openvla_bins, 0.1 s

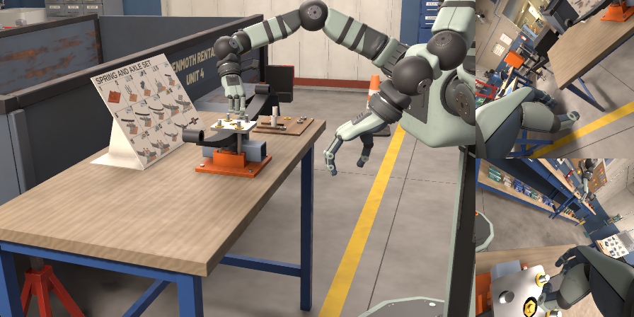R 5 -114 1592, 5 94 34, 17 33 -93, 22, tips 13 15 90, 13 63 92, 5 36 62, -8 34 55. L 217 16 1089, 3 94 34, 99 1 -10, 40, tips 37 -22 103, 17 -75 105, 6 -75 107, -11 -74 102. Base. Camera 1388, -3 -94 -34

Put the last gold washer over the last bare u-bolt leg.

134 124 137 128 129 129 71 128 128 128 128 128 128 128 128 128 128 128 128 128 128 128 128 128 128 126 128 128 128 128 128 128 128 128 128 128 128 128 128 128 128
